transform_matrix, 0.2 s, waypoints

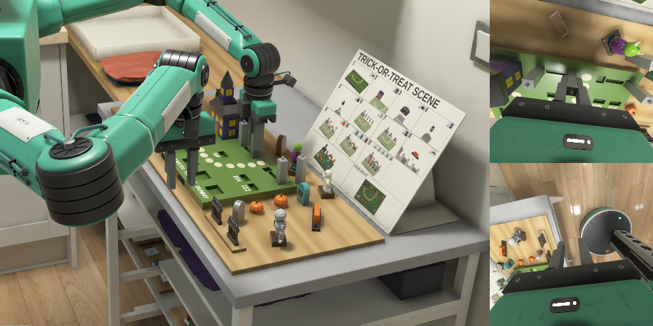R 419 -274 1007, 0 0 -100, -97 -26 0, 27. L 635 151 872, 0 0 -100, 26 -97 0, 17. Base. Camera 294 -1576 1709, 16 88 -45, 99 -16 5
right matrix: 0.257 -0.966 0.004 0.419 -0.966 -0.257 0.003 -0.274 -0.002 -0.005 -1.000 1.007; gripper: 0.027
left matrix: 0.967 0.256 0.002 0.635 0.256 -0.967 0.000 0.151 0.001 0.001 -1.000 0.872; gripper: 0.017
base: 0.000 0.000 0.000

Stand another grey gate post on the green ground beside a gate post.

right matrix: 0.257 -0.966 0.004 0.419 -0.966 -0.257 0.002 -0.274 -0.001 -0.005 -1.000 1.007
left matrix: 0.964 0.264 0.006 0.635 0.264 -0.964 0.008 0.151 0.008 -0.006 -1.000 0.870; gripper: 0.000
